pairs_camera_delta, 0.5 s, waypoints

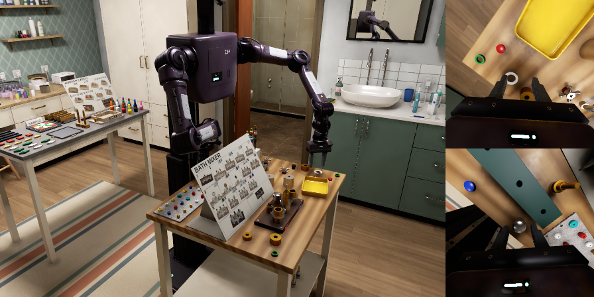R -102 112 1662, 1 92 39, 35 37 -86, 47. L 471 79 1701, 1 92 40, -99 7 -14, 53. Base. Camera 814, -1 -92 -40

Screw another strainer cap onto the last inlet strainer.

R: position x=-1 y=+1 z=+0 rotation rx=+0.2 ry=+0.2 rz=+0.1 | L: position x=+21 y=+11 z=+32 rotation rx=+0.1 ry=-3.3 rz=-1.8 | base forward=+0 left=+0 turn_left=+0.0
